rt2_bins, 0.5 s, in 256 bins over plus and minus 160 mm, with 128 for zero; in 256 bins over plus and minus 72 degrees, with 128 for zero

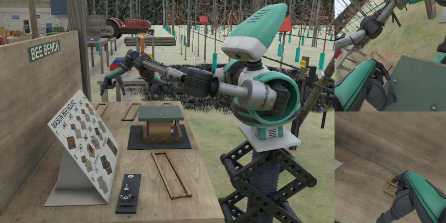R 709 -222 172, 0 25 -97, 100 -1 0, 69, tips 15 -11 123, 15 102 125, 6 43 75, -10 40 66, -21 39 60. L 482 -104 165, 0 -1 -100, 49 87 -1, 6, tips 17 -31 107, 18 -61 108, 6 -44 65, -10 -42 57, -21 -41 52. Base. Camera 500 1271 547, -4 -95 -30, -100 5 0

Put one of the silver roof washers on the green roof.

0 128 128 128 128 128 128 73 128 128 128 128 128 128 128 128 128 128 128 128 128 128 128 125 114 115 129 128 123 255 128 128 128 128 128 128 128 128 128 128 128 128 128 128 128 128 128 128
